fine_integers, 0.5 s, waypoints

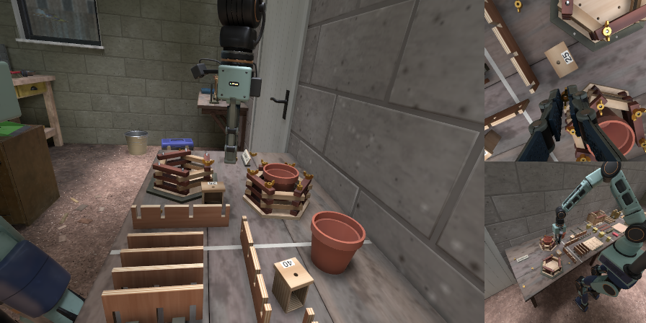R 441 245 146, 0 0 -100, 18 98 0, 11. Base. Camera 379 -252 334, 16 91 -38, 99 -14 8
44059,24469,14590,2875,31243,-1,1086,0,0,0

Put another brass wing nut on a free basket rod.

37281,27921,14490,-11205,29365,91,646,-10,8,1
